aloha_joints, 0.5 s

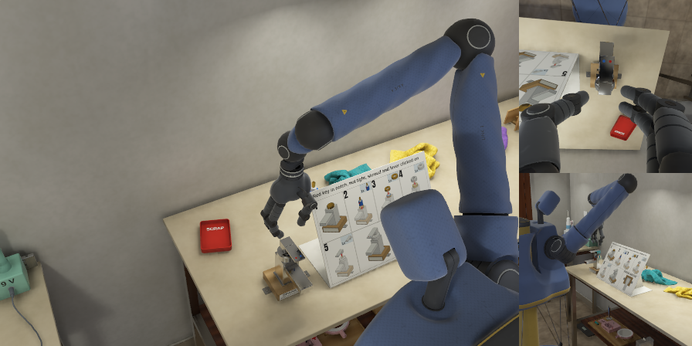R joints 142 25 -110 126 -62 39 110, 533 -16 253, 0 3 -100, 13 99 3, 51, tips 0 -40 177, 15 34 178, -15 34 178. Torso joints 523. Camera -303 623 1316, 64 -42 -64, -56 -83 -2
[2.477, 0.436, -1.929, 2.199, -1.077, 0.677, 1.927, 0.34, 0.000, -0.040, 0.177, 0.015, 0.034, 0.178, -0.015, 0.034, 0.178, 0.523]

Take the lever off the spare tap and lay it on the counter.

[2.462, 0.437, -1.929, 2.213, -1.067, 0.652, 1.944, 0.24, 0.000, -0.035, 0.176, 0.015, 0.033, 0.178, -0.015, 0.033, 0.178, 0.524]
